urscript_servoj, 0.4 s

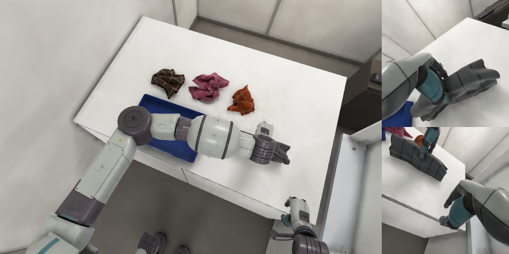R joints 29 39 17 134 41 -96 16, 555 -399 894, 0 1 -100, 100 0 0, 16, tips 21 33 153, 23 83 155, 9 54 93. L joints 112 8 -89 87 45 -87 86, 787 -195 904, 0 1 -100, -99 -10 0, 42, tips 22 -20 154, 31 -82 155, 7 -82 156. Torso joints 405. Base. Camera 404 -83 1847, 30 20 -93, 45 -89 -4
servoj([0.5010, 0.6793, 0.2970, 2.3407, 0.7231, -1.6757, 0.2812]) # right
rq_move(221) # right
set_thumb([0.021, 0.033, 0.153]) # right
set_index([0.023, 0.083, 0.155]) # right
set_middle([0.009, 0.054, 0.093]) # right
servoj([1.9469, 0.1358, -1.5577, 1.5188, 0.7894, -1.5131, 1.5059]) # left
rq_move(165) # left
set_thumb([0.022, -0.020, 0.154]) # left
set_index([0.031, -0.082, 0.155]) # left
set_middle([0.007, -0.082, 0.156]) # left
set_torso([0.405])
set_base([0.000, 0.000, 0.0000])

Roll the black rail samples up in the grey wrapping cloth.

servoj([0.4996, 0.6795, 0.2976, 2.3413, 0.7224, -1.6755, 0.2808]) # right
set_thumb([0.022, 0.032, 0.153]) # right
set_index([0.023, 0.084, 0.155]) # right
servoj([1.9409, 0.2285, -1.5593, 1.6148, 0.7888, -1.4983, 1.4900]) # left
rq_move(197) # left
set_thumb([0.025, -0.061, 0.144]) # left
set_index([0.029, -0.057, 0.147]) # left
set_middle([0.007, -0.068, 0.150]) # left
set_base([0.000, 0.000, 0.0001])
